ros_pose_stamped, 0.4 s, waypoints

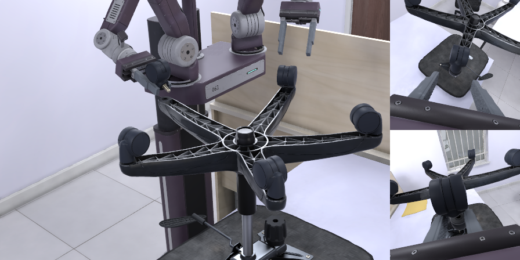R 277 -474 547, 94 -7 -33, -8 -100 0, 31. L 495 -139 602, 25 -59 -77, -92 -40 0, 70. Camera 1377 -1449 1123, -64 63 -44, 73 68 -6
right_pose: {position: {x: 0.2774, y: -0.4739, z: 0.5472}, orientation: {x: 0.816, y: -0.033, z: 0.577, w: 0.021}}
right_gripper: {position: 0.0312}
left_pose: {position: {x: 0.4946, y: -0.1388, z: 0.6017}, orientation: {x: 0.787, y: -0.514, z: 0.284, w: 0.188}}
left_gripper: {position: 0.0697}

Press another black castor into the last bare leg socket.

right_pose: {position: {x: 0.2775, y: -0.4737, z: 0.5383}, orientation: {x: 0.816, y: -0.033, z: 0.577, w: 0.021}}
right_gripper: {position: 0.0002}
left_pose: {position: {x: 0.4941, y: -0.1384, z: 0.6019}, orientation: {x: 0.787, y: -0.513, z: 0.285, w: 0.188}}
